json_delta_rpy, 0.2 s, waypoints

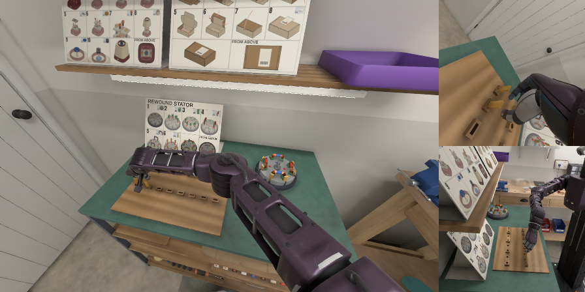R 551 246 942, 32 -12 -94, 34 94 0, 13, tips 12 22 104, 13 57 105, 6 37 62, -9 34 55, -18 33 50. Base. Head -7 39. Camera 136 -11 1420, 77 -10 -63, -13 -99 0

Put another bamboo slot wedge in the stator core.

{"arm": {"position": {"x": 0.2, "y": -0.5, "z": -16.6}, "rotation": {"roll": 0.0, "pitch": -0.1, "yaw": 0.0}, "thumb": {"thumb_x": -0.1, "thumb_y": 0.0, "thumb_z": 0.0}, "index": {"index_x": -0.1, "index_y": 0.0, "index_z": 0.0}, "middle": {"middle_x": 0.0, "middle_y": -0.1, "middle_z": -0.3}, "ring": {"ring_x": -0.1, "ring_y": -0.7, "ring_z": -0.6}, "little": {"little_x": 0.7, "little_y": 0.0, "little_z": -0.6}}, "base": {"forward": 0.0, "left": -0.1, "turn_left": 0.0}, "head": {"pan": 0.2, "tilt": 0.1}}
